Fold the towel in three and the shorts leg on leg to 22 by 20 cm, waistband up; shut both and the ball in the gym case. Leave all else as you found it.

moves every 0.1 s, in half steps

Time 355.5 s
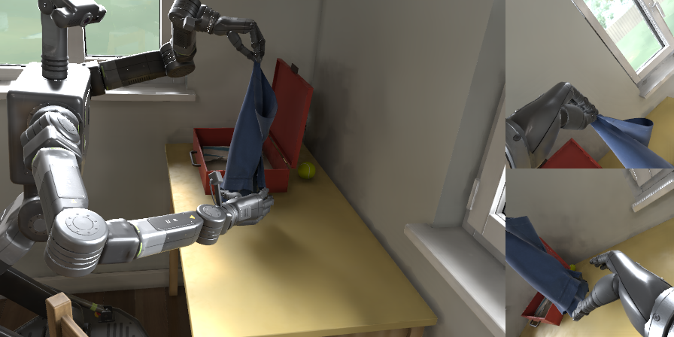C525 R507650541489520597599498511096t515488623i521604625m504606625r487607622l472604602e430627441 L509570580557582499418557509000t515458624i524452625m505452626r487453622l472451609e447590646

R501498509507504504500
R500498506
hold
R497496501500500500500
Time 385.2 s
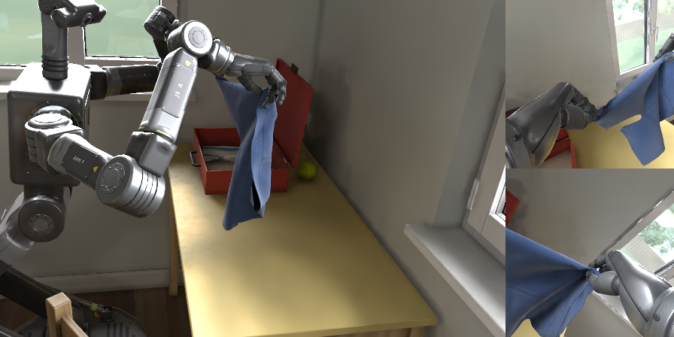C525 R513579518541590513583458536000t522564615i521586629m504543624r487569622l473571610e452604455 L483585591542580458410542489000t515457624i524452625m505452627r487453622l472451609e439610667

hold
hold
hold
hold
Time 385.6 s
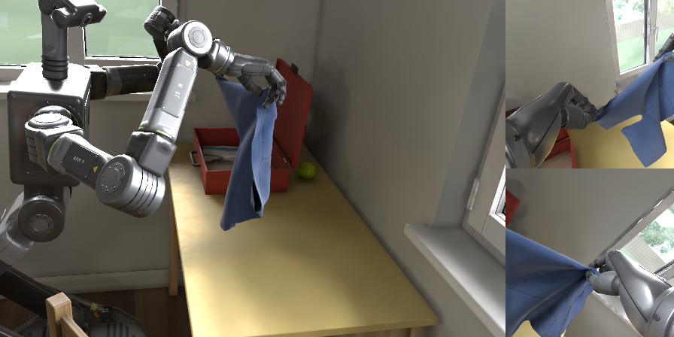C525 R513579518541590513583458536000t522564615i521586629m504543624r487569622l473571610e452604455 L483585591542580458410542489000t515457624i524452625m505452627r487453622l472451609e439610667

hold
hold
hold
hold
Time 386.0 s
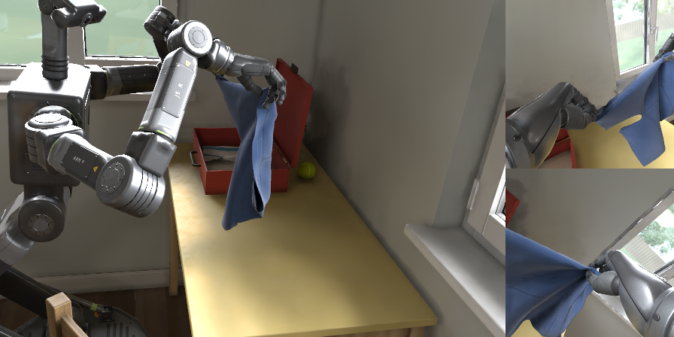C525 R513579518541590513583458536000t522564615i521586629m504543624r487569622l473571610e452604455 L483585591542580458410542489000t515457624i524452625m505452627r487453622l472451609e439610667

hold
hold
hold
hold
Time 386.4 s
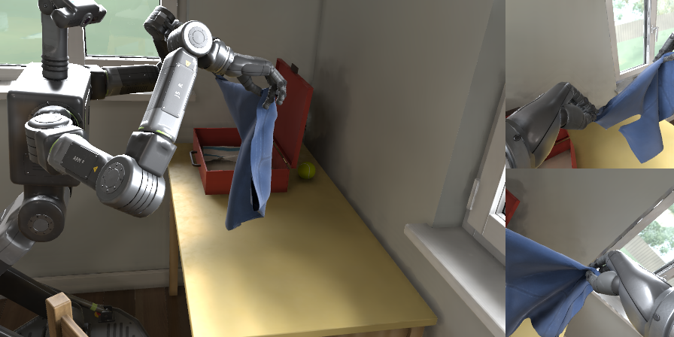C525 R513579518541590513583458536000t522564615i521586629m504543624r487569622l473571610e452604455 L483585591542580458410542489000t515457624i524452625m505452627r487453622l472451609e439610667

hold
hold
hold
hold
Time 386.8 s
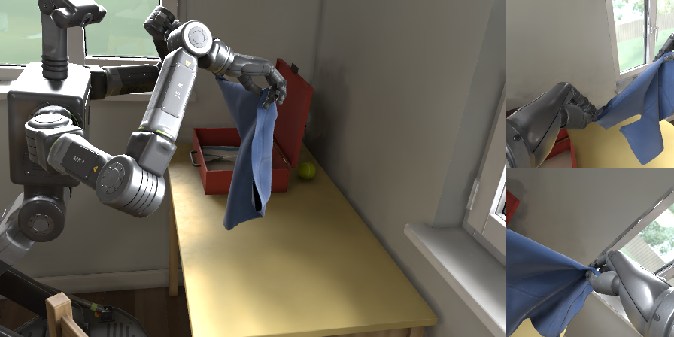C525 R513579518541590513583458536000t522564615i521586629m504543624r487569622l473571610e452604455 L483585591542580458410542489000t515457624i524452625m505452627r487453622l472451609e439610667

hold
hold
hold
hold
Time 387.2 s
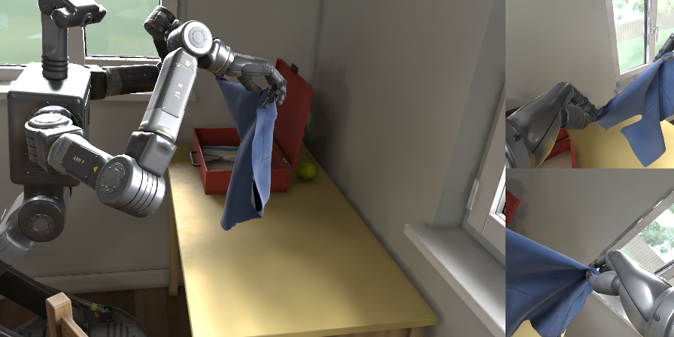C525 R513579518541590513583458536000t522564615i521586629m504543624r487569622l473571610e452604455 L483585591542580458410542489000t515457624i524452625m505452627r487453622l472451609e439610667

hold
hold
hold
hold
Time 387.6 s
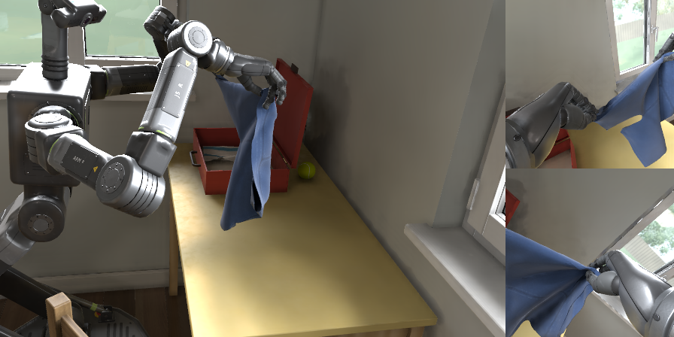C525 R513579518541590513583458536000t522564615i521586629m504543624r487569622l473571610e452604455 L483585591542580458410542489000t515457624i524452625m505452627r487453622l472451609e439610667

hold
hold
hold
hold
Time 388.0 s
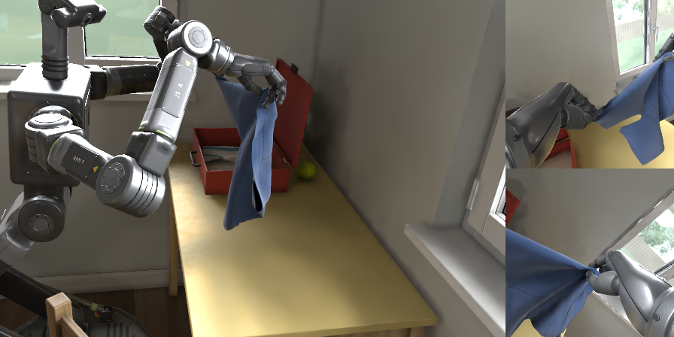C525 R513579518541590513583458536000t522564615i521586629m504543624r487569622l473571610e452604455 L483585591542580458410542489000t515457624i524452625m505452627r487453622l472451609e439610667

hold
hold
hold
hold
hold
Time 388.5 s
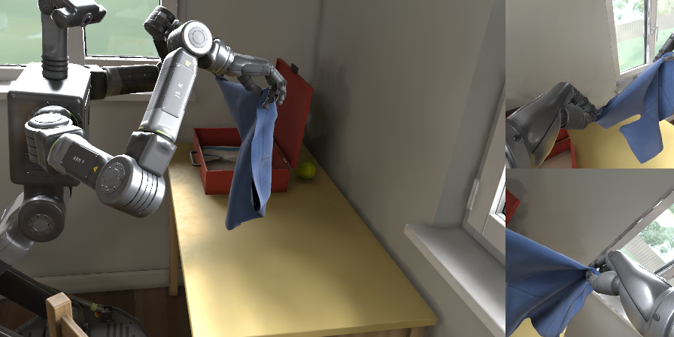C525 R513579518541590513583458536000t522564615i521586629m504543624r487569622l473571610e452604455 L483585591542580458410542489000t515457624i524452625m505452627r487453622l472451609e439610667

hold
hold
hold
hold
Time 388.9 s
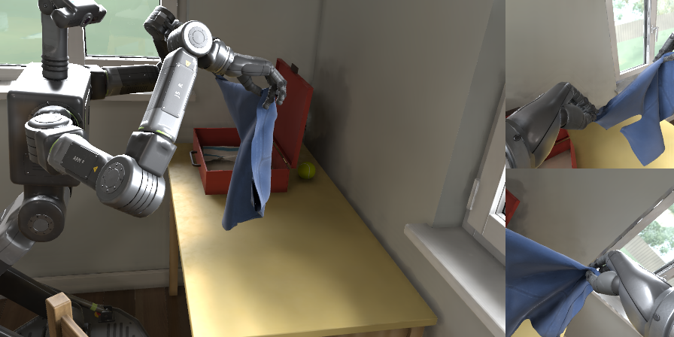C525 R513579518541590513583458536000t522564615i521586629m504543624r487569622l473571610e452604455 L483585591542580458410542489000t515457624i524452625m505452627r487453622l472451609e439610667

hold
hold
hold
hold
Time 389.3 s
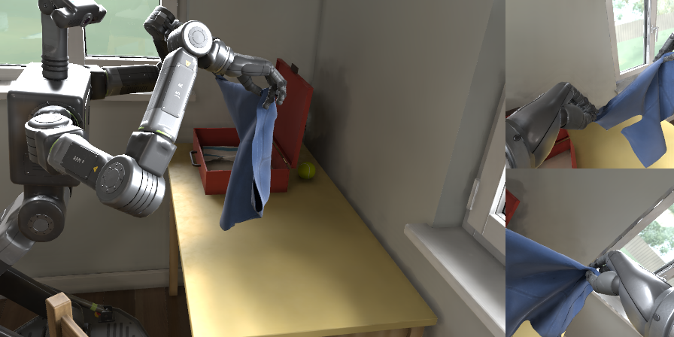C525 R513579518541590513583458536000t522564615i521586629m504543624r487569622l473571610e452604455 L483585591542580458410542489000t515457624i524452625m505452627r487453622l472451609e439610667

hold
hold
hold
hold
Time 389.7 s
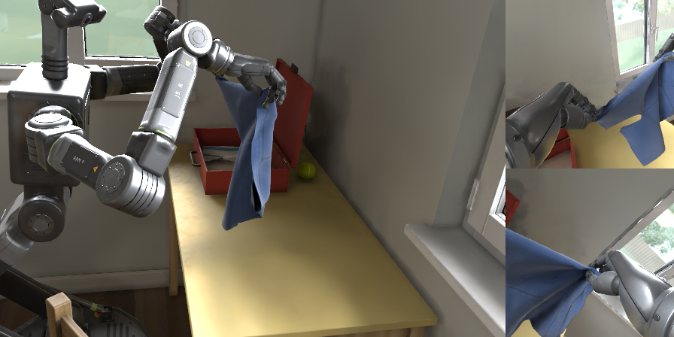C525 R513579518541590513583458536000t522564615i521586629m504543624r487569622l473571610e452604455 L483585591542580458410542489000t515457624i524452625m505452627r487453622l472451609e439610667

hold
hold
hold
hold
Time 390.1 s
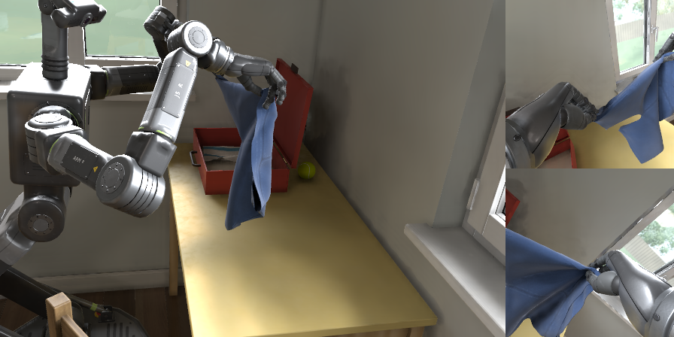C525 R513579518541590513583458536000t522564615i521586629m504543624r487569622l473571610e452604455 L483585591542580458410542489000t515457624i524452625m505452627r487453622l472451609e439610667

hold
R492496504500502500500 L498498508
R486498506 L498498512502502501500
R482498509500502500500 L499500516
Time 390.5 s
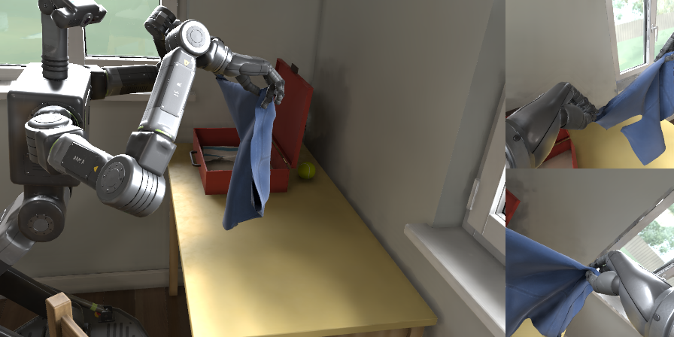C525 R512580518541591512583458536000t522564615i521586629m504543624r487569622l473571610e452604455 L483585592542580458410542490000t515457624i524452625m505452627r487453622l472451609e439611668

R480498510500504500500 L499500516
R477498512 L498500518500502500500
R475500511501504503500 L500502521
R475500513501506503500 L500504521499504502500
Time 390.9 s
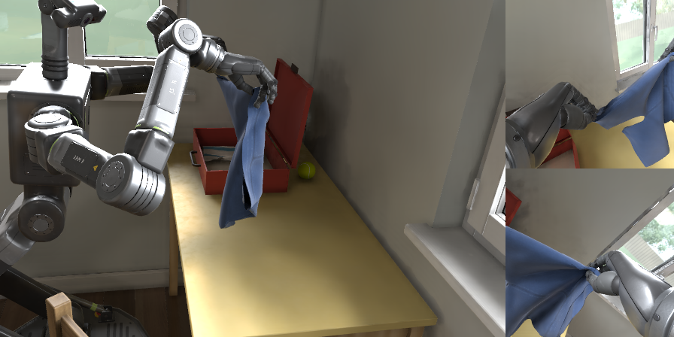C525 R508580520540591511585459533000t522564615i521586629m504543624r487569622l473571610e452604455 L484585595541581457410542491000t515457624i524452625m505452627r487453622l472451609e437612670

R474500515 L500504521501504503500
R472502516499506502500 L501504523
R470504516501506503500 L502506526502502501500
R469506517501506503500 L502508526501504503500
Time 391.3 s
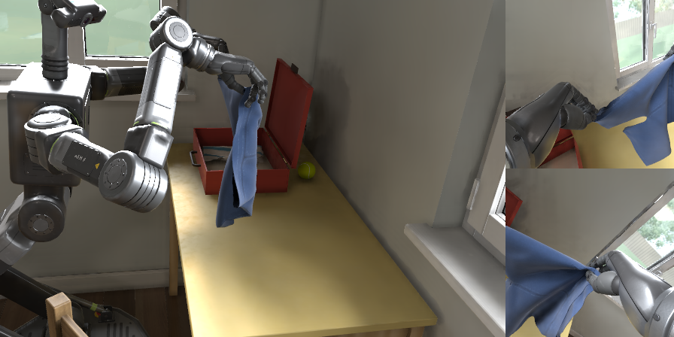C525 R503581523540591510586459530000t522564615i520586629m504543624r487569622l473571610e453603456 L485587599539582457409540494000t515457624i524452625m505452627r487453622l472451609e435614673

R469506517501506503500 L504510528
R469508519499506502500 L504512528499504502500
R470510522501508503500 L504514528499504502500
R469512524501508503500 L505514529501504503500
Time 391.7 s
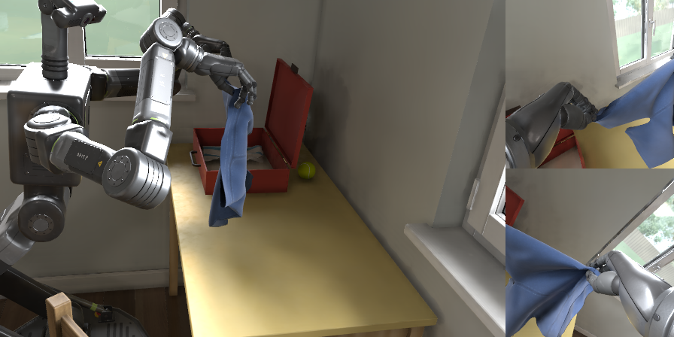C525 R497584527539592509588460525000t522563616i520586629m504543624r487569622l473571610e455602458 L486590605537582456408539496000t515457624i524452625m505452627r487453622l472451609e432618676

R470512522501508503500 L505516529501506503500
R470514522501508503500e503484505 L507518530502506501500
R471514524501508503500e497472503 L507520530502506501500
R473518525501510503500e497470503 L507522530501504503500
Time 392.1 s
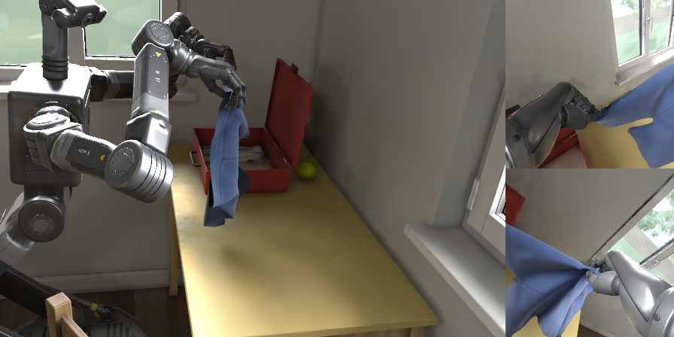C525 R492587532538592507590462520000t522563616i521586629m504543624r487569622l473571610e455599459 L488594610534583456407538501000t515457624i524452625m505451627r487453622l472451609e428622680

R474518528503510503500e502474507 L507522530501506503500
R476526530503510503500e503478509 L507530530501506503500
R476528530505510504500e499472508 L507532530501506503500
R476532528505510504500e499474508 L508538528501506503500
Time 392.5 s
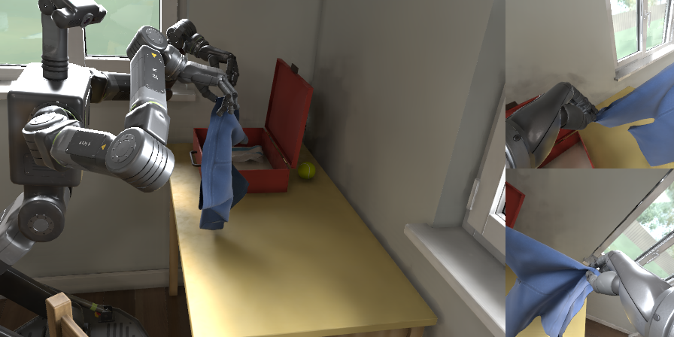C525 R488592537536593507592463514000t522563616i521586629m504543624r487569622l473571610e456594461 L489600615531584456407536504000t515457624i524452625m505451627r487453622l472451609e423627683

R479530527505508504500e501476511 L509534526501506503500
R483532522503508503500e499478508 L510536520501506503500
R489530513503508503500e498484506 L514534515501506503500
R494524504501506503500e497492501 L517530507501504503500
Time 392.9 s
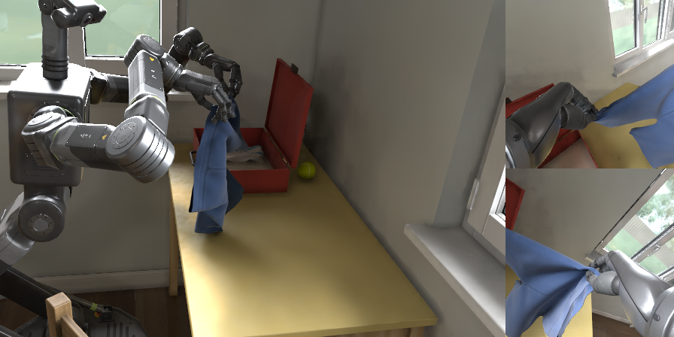C525 R485600542534594507594465506000t522563616i521586629m504543624r487569622l473571610e456589462 L493608620527585455406534509000t515457624i524452625m505451627r487453622l472451609e420631684

R499522497501506504500 L518524502501504503500
R505520491501506504500 L521522494501504503500
R509518486501506504500 L525520489503504503500
R512516481501504504500 L526520483503504503500
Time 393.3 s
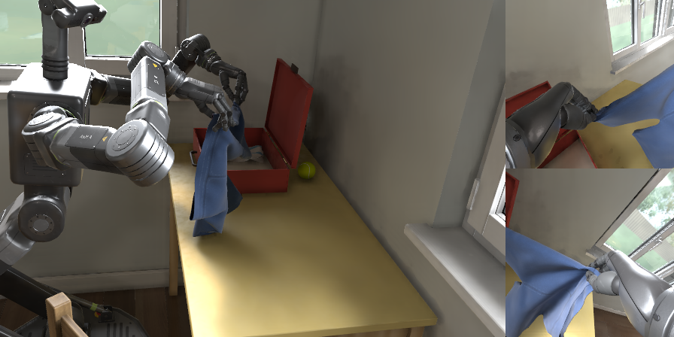C525 R486604540532595506595468503000t522563616i521586629m504543624r487569622l473571610e456591462 L497613618523586455406532512000t515457624i524452625m505451627r487453622l472451609e421634683

R516516478501504504500 L529518480503502503500
R519516474503504505500 L531518476501502504500
R521514473503504505500 L531516474501502504500
R524514472500504506500 L532516472501502503500
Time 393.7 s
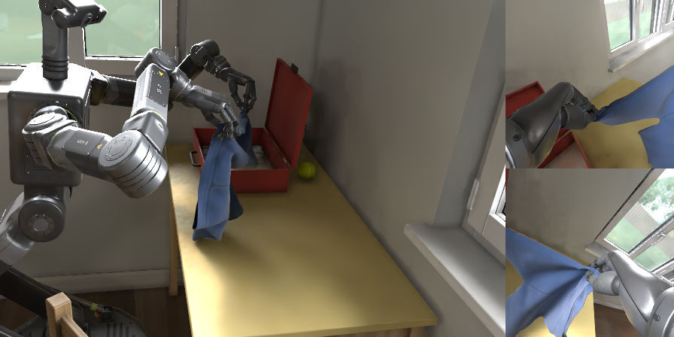C525 R490608535528596507596472501000t522563616i521586629m504543624r487569622l473571610e453594458 L504617613520587455405529514000t515457624i524452625m505451627r487453622l472451609e426634678

R526514472500504506500 L533516470501502503500
R526514471501504504500 L533516469501502503500
R526514471501504504500 L535516469503502503500
R526516471501504504500 L533514470503502503500
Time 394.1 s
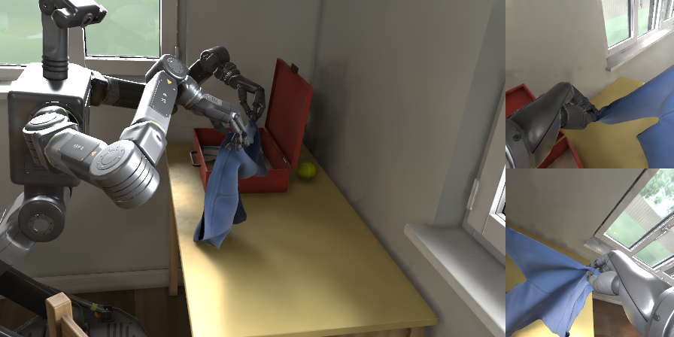C525 R495611530525597506597475498000t522563616i521586629m504543624r487569622l473571610e450598454 L510620608517588456405527516000t515457624i524452625m505451627r487453622l472451609e431634672

R526516472501504504500 L533516470501502504500
R525518474501504504500 L531518474501502503500
R522518478499502504500 L531518476501502503500
R522520478499502504500 L529518480499502502500
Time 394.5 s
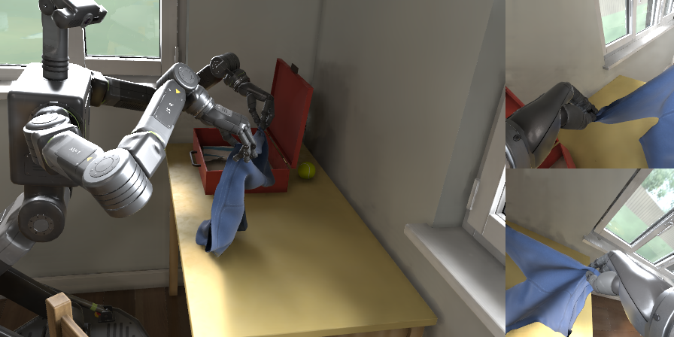C525 R501616525521598506598479496000t522563616i521586629m504543624r487569622l473571610e448601451 L517625601514589456404523518000t515456624i524452625m505451627r487453622l472451609e435634666

R521518479501502504500 L529518480499502502500
R521520481501504504500 L529520482501502503500
R521522481499504504500 L529520482
R523522482499502504500 L529522482501502503500
